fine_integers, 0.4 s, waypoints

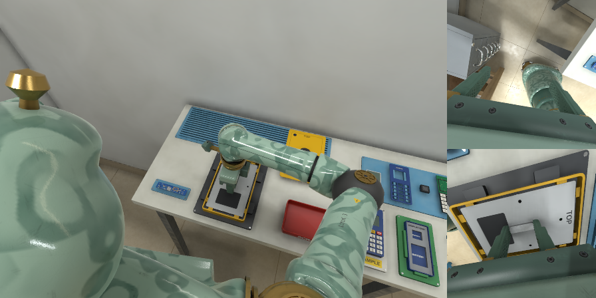R 453 -131 31, -1 0 -100, 98 -18 -1, 43. L 388 323 132, 0 0 -100, 0 -100 0, 110. Base. Camera 64 -167 751, 58 9 -81, 14 -99 -1
45284,-13051,3115,-24039,-20140,167,4270,38829,32313,13179,-31410,-13,14,11000,0,0,0

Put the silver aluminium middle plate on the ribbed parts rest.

45336,-13042,3978,-24042,-20139,144,3277,38838,32299,13187,-31408,-14,5,11000,-2,0,0
